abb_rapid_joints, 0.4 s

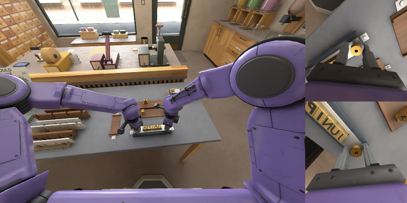R joints 145 -10 20 114 2 -35 151, 427 -98 891, 0 0 -100, 91 -41 0, 38. L joints 120 29 49 118 85 67 -163, 407 100 890, 0 0 -100, 64 77 0, 38. Torso joints 744. Base. Camera 128 0 1458, 66 -1 -75, -1 -100 0
T_ROB_R: MoveAbsJ [144.7,-10.3,19.9,113.9,2.0,-34.9,151.0], vmax, fine, tool0;
T_ROB_R: g_MoveTo 38.3;
T_ROB_L: MoveAbsJ [120.0,29.1,49.2,118.4,85.4,67.0,-162.6], vmax, fine, tool0;
T_ROB_L: g_MoveTo 38.2;
Set_torso [744.4];
Set_base [0.0,0.0,0.0];

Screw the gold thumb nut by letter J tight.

T_ROB_R: MoveAbsJ [142.4,-4.2,23.1,113.9,-12.0,-36.6,132.3], vmax, fine, tool0;
T_ROB_L: MoveAbsJ [119.4,29.6,49.9,118.2,84.8,68.0,-132.5], vmax, fine, tool0;
